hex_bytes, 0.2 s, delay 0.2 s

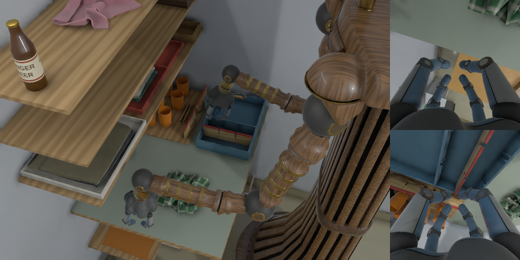R 72 1430 1424, -25 97 8, -65 -11 -76, 33, tips 0 -26 179, 26 0 179, 0 26 178, -26 0 179. L -248 1442 850, -17 98 6, 75 9 66, 37, tips 0 28 179, 28 0 179, 0 -28 179, -29 0 179. Base. Camera 1594, -1 74 68, 100 2 0

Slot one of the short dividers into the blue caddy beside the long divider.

6FA89481480C7E99BED5A800800800800800800800800800800800800800800800800800800CEB800800800800800800800800800800800800800800800
